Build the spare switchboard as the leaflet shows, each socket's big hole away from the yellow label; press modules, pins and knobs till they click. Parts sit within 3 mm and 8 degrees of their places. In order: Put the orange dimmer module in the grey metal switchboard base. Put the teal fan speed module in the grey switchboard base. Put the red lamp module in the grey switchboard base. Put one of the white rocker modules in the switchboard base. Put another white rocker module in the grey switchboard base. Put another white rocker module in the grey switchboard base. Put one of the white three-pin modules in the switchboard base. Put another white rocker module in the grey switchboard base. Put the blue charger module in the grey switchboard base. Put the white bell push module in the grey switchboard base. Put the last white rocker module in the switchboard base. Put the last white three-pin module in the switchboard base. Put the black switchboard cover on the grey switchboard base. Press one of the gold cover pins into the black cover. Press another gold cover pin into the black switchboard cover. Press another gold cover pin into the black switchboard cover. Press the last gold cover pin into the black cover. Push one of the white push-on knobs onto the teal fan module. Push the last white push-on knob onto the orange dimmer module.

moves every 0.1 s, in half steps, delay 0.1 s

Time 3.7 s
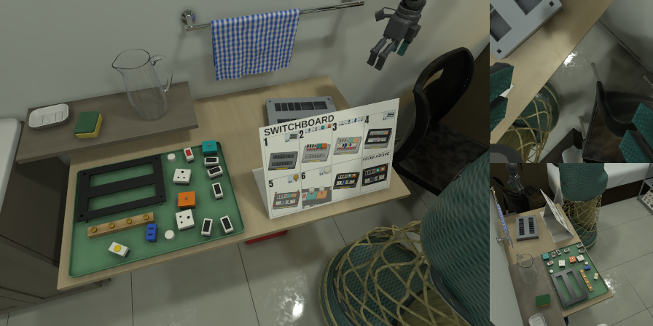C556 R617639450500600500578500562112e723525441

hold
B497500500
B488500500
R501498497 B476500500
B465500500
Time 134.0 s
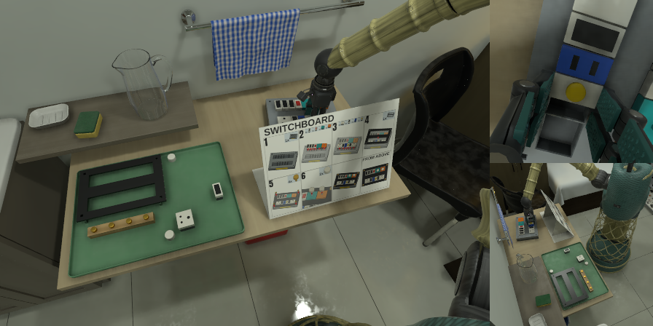C556 R564685428500600500494500600046e623539373

R499508497
R499502497500500500511
hold
hold
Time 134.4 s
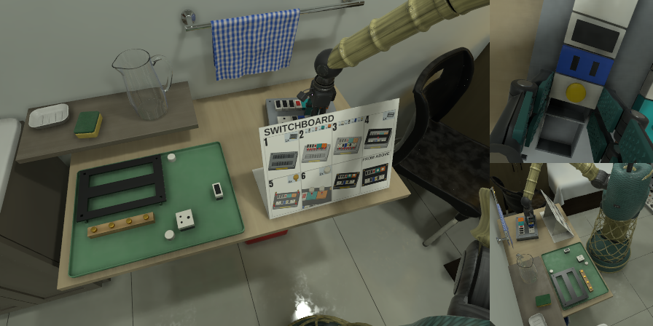C556 R564685428500600500494500600055e623539372

R501498498
R503496499
R500492500
R496486498
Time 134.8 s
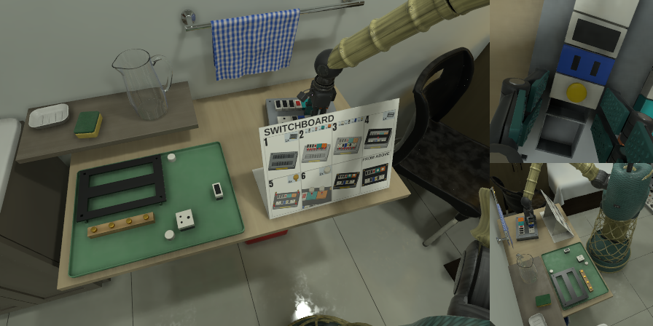C556 R564685428500600500494500600057e623539372

R489472495
R478458491500500500503e503484486
R455456483500498500500
R431466476500494500500
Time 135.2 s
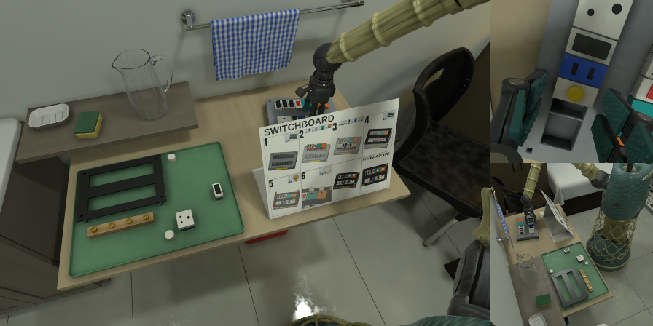C556 R561678427500600500494500600060e624536370

R410484470500494500500
R401500465498494499500
R396508462500494500500
R397510460500494500500e422504507
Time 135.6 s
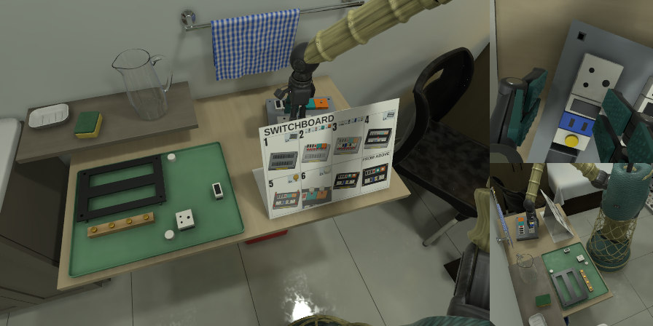C556 R541676420501600500489500599060e612533370

R396512458499494502500e424508508
R398512459499494502500e422508503
R395512455501492503500e418508498
R397510452501492503500e420508495
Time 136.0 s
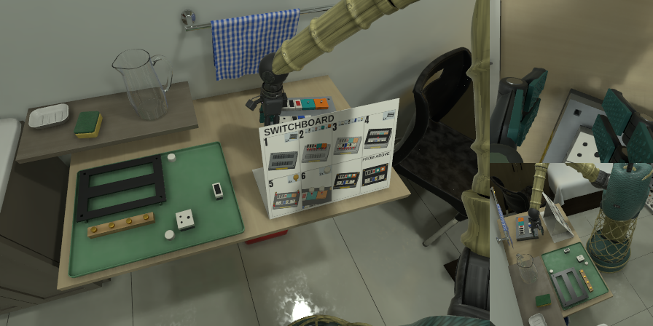C556 R518679411501600500484500599060e593534371

R404506446500494500500e422504489
R408504439500494500500
R417502430501494503500
R427500420501494503500
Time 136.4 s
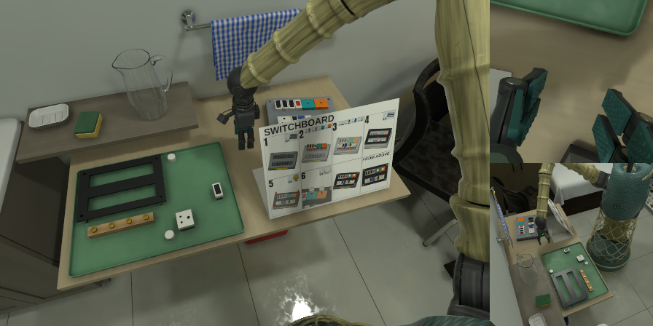C556 R497681399501600500479500598060e575535368

R436496411499494502500
R443494406500492500500
R449494402500492500500e452482462
R455492398499494502500
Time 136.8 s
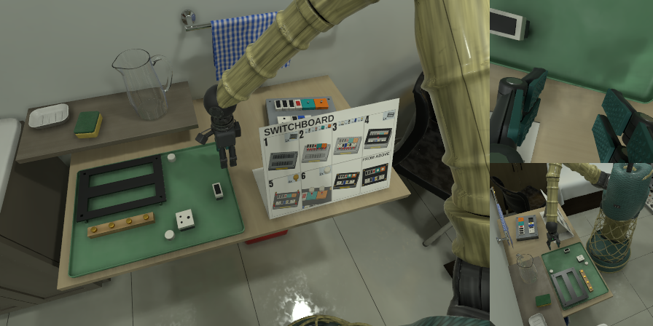C556 R483680379501600501474499597060e560531360

R463492405499494502500
R471494416
R480500434498498499500
R488504453498498499500
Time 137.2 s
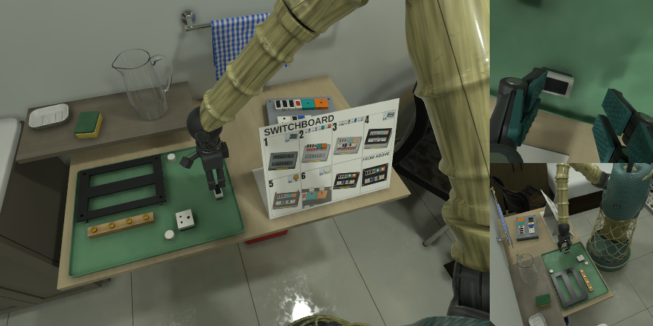C556 R476679359500600501471499596060e551527350

R495506475
R498504490
R499502497
hold
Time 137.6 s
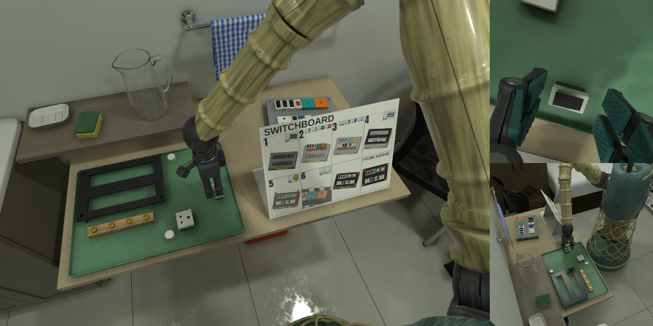C556 R475680354500600500470500595060e547526347

hold
hold
R500504500
R500510500
R500522500
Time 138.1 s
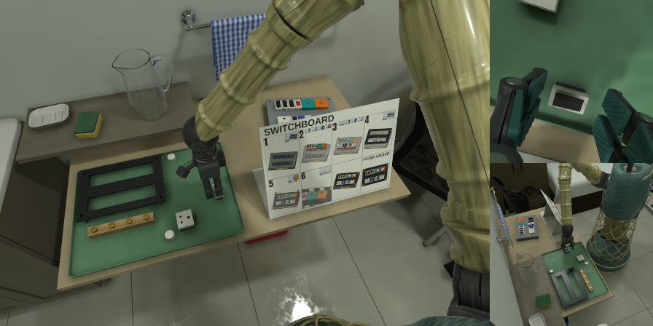C556 R475680354500600500470500595060e547527347

R500530500
R500532500
R500528500
R500518500
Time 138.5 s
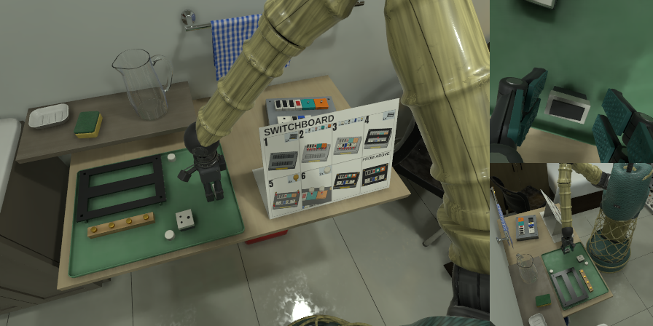C556 R475686355500600500470500595060e543530348

R500510500
hold
hold
R499500497500500500474
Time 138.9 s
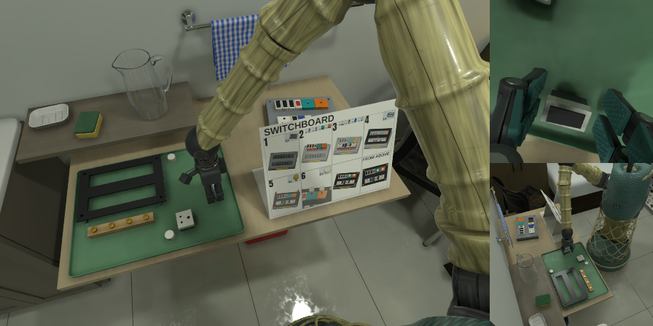C556 R475689355500600500470500595060e541532348

hold
hold
hold
hold
